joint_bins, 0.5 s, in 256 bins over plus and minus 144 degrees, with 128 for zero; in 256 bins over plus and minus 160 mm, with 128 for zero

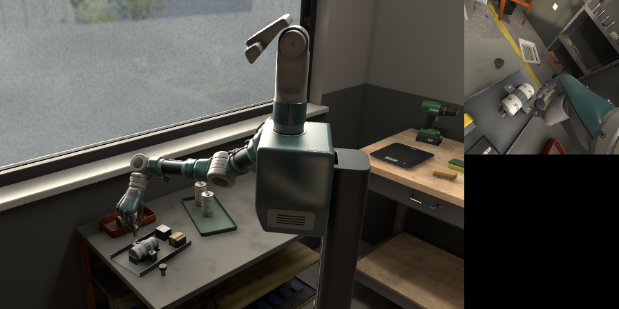R joints 40 34 -17 46 73 -86 -94, 576 -329 927, 0 -1 -100, 20 98 -1, 20, tips 15 29 124, 24 63 125, 6 65 125, -10 42 56, -22 42 51. Torso joints 875. Base. Camera 31 973 1800, 14 -91 -39, -99 -16 1

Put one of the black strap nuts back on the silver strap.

128 128 128 127 128 129 127 13 128 128 128 128 128 128 128 128 128 128 128 128 128 128 128 128 128 128 128
